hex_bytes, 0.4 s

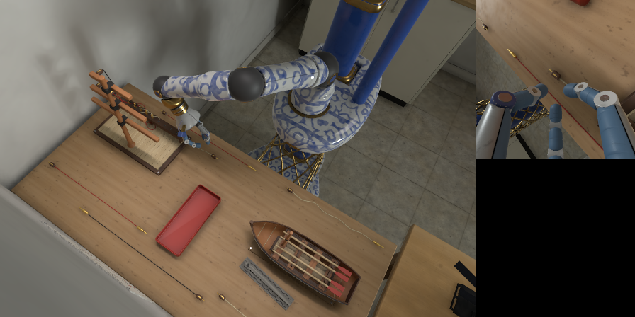R -71 1075 641, 48 82 -30, -71 57 42, 26, tips 0 -21 147, 18 11 147, -18 11 147. Base. Camera 1152, 5 88 47, 100 -6 0

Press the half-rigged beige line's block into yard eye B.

8047FD83C803803815D19800800800800800800800800800800800800
